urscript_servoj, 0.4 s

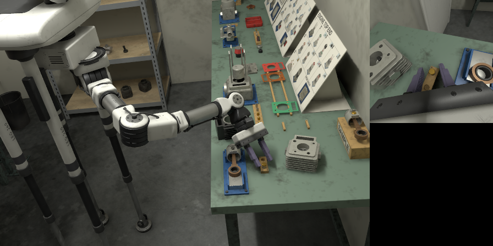R joints 49 86 -99 99 -141 88 99, 871 -103 41, 52 -50 -69, -69 -72 0, 38. Torso joints 601. Base. Camera 1020 -1065 912, -32 75 -57, 95 29 -15
servoj([0.8477, 1.5053, -1.7314, 1.7257, -2.4635, 1.5283, 1.7304])
rq_move(166)
set_torso([0.601])
set_base([0.000, 0.000, 0.0000])

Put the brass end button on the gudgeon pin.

servoj([0.8475, 1.5046, -1.7320, 1.7251, -2.4644, 1.5276, 1.7303])
rq_move(254)
